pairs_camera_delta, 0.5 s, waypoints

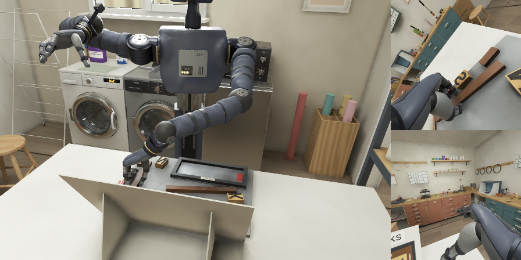R -388 -213 836, 24 91 -35, -75 -6 -66, 96, tips 15 -12 123, 21 106 124, 4 106 125, -13 107 122, -28 104 102. L -207 179 966, -7 96 26, 98 12 -17, 10, tips 15 -29 124, 15 -64 125, 6 -43 74, -10 -40 66, -22 -39 60. Base. Camera 627, 3 -89 -45

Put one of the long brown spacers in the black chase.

R: position x=+0 y=+0 z=+0 | L: position x=+2 y=-15 z=-7 rotation rx=+0.0 ry=-0.4 rz=-0.2 grip=-10 thumb thumb_x=+1 thumb_y=-16 thumb_z=-4 index index_x=+2 index_y=+18 index_z=-5 middle middle_x=+0 middle_y=+0 middle_z=-3 ring ring_x=+0 ring_y=+0 ring_z=-3 little little_x=+1 little_y=-1 little_z=-2 | base forward=+0 left=+0 turn_left=+0.0
